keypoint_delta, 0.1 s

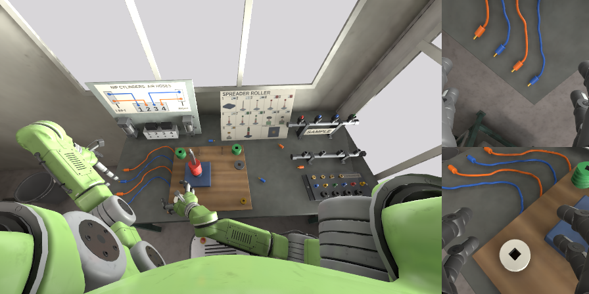R -204 711 198, -62 56 54, 66 0 75, 87, tips 19 -52 147, 18 52 147, -18 52 147, -18 -52 147. L -493 617 274, 4 100 4, 71 0 -71, 126, tips 18 74 147, 18 -74 147, -18 -74 147, -18 74 147. Base. Camera 839, 0 85 53, 100 0 0

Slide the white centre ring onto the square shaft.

R500513499496501496502501503t500500500i500500500m500500500r500500500 L500500500
